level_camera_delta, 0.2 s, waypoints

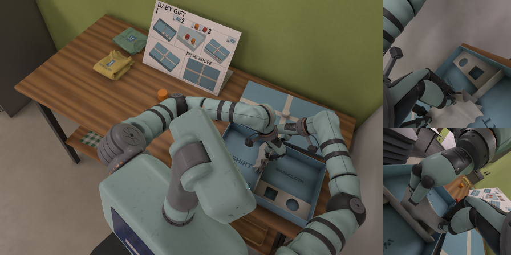R 379 871 533, -2 100 3, -90 -2 44, 0, tips 13 31 105, 17 42 106, 3 42 105. L 344 872 460, -2 100 2, -90 -2 44, 1, tips 11 -28 105, 17 -40 105, 3 -41 105. Base. Camera 994, 5 83 55, 100 -7 0

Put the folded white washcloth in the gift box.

R513509493502500501500t502522491i499485494m501494497 L513509493502500501499t504477491i499512494m501506497
